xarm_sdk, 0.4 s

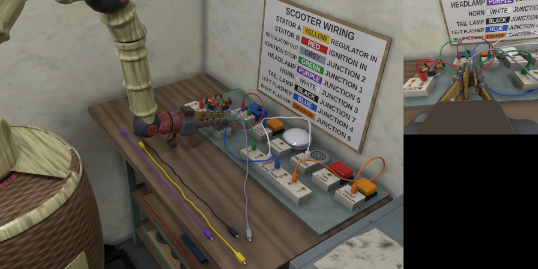R 71 -735 73, -19 -94 -29, -98 21 -3, 11. Base. Camera -707 133 806, 58 -59 -56, -71 -71 0
arm.set_servo_cartesian([70.5, -735.4, 73.1, -173.2, -73.3, -108.7])
arm.set_gripper_position(70)
base.move(0.0, 0.0, 0.0)

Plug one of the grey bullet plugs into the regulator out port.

arm.set_servo_cartesian([70.4, -733.5, 62.5, -173.7, -72.4, -108.2])
arm.set_gripper_position(0)
